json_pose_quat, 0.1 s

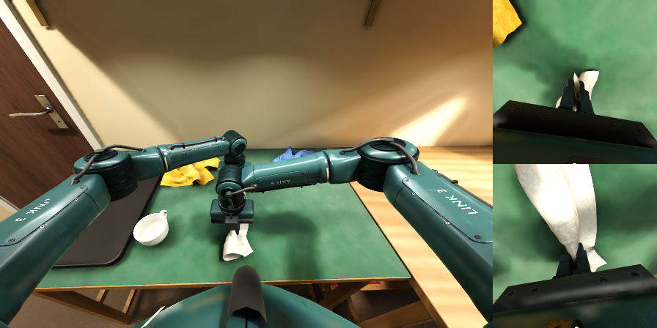R 380 38 825, -1 1 -100, 0 -100 -1, 8. L 543 40 826, 1 2 -100, -2 -100 -2, 7. Base. Head 0 40. Camera 114 0 1310, 77 0 -64, 0 -100 0
{"right": {"position": [0.380, 0.038, 0.825], "rotation": [0.006, -1.000, -0.002, 0.004], "gripper": 0.008}, "left": {"position": [0.543, 0.040, 0.826], "rotation": [0.008, -1.000, 0.008, -0.003], "gripper": 0.007}, "base": [0.000, 0.000, 0.000], "head": [0.000, 0.697]}

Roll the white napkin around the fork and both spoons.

{"right": {"position": [0.380, 0.040, 0.835], "rotation": [0.010, -1.000, -0.002, 0.004], "gripper": 0.005}, "left": {"position": [0.543, 0.042, 0.836], "rotation": [0.017, -1.000, 0.003, -0.003], "gripper": 0.005}}
